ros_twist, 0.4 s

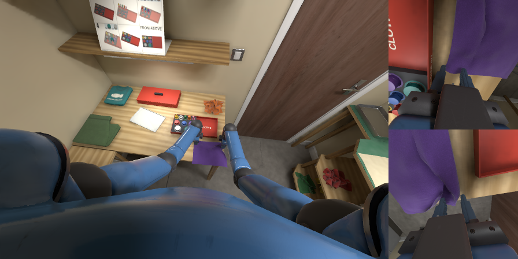R 521 -152 34, 0 0 -100, 100 0 0, 36. L 521 53 35, 0 0 -100, -100 0 0, 36. Base. Camera 97 9 936, 50 7 -86, 14 -99 0

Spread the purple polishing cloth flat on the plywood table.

right_twist: {linear: {x: 0.008, y: -0.005, z: 0.083}, angular: {x: 0.00, y: 0.00, z: 0.00}}
right_gripper: {position: 0.048}
left_twist: {linear: {x: 0.007, y: 0.005, z: 0.082}, angular: {x: 0.00, y: 0.00, z: 0.00}}
left_gripper: {position: 0.045}
cmd_vel: {linear: {x: 0.000, y: 0.000}, angular: {z: 0.000}}
